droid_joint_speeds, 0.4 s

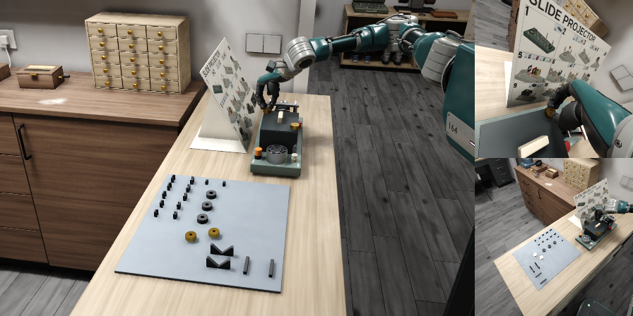R joints 101 100 -110 112 48 -70 78, 412 -531 142, 2 0 -100, 57 -82 1, 5, tips 3 39 121, 24 56 123, 6 62 124, -10 42 56, -22 42 52. Torso joints 772. Base. Camera 673 781 695, -11 -87 -49, -99 12 2

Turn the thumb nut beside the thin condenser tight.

[0.01, 0.00, 0.04, 0.03, 0.01, -0.05, -0.01, 0.63, 0.000, -0.097, 0.027, 0.005, 0.056, 0.010, 0.002, 0.051, 0.013, 0.000, -0.006, 0.021, 0.001, -0.005, 0.018, 0.001, 0.000, 0.000, -0.006]
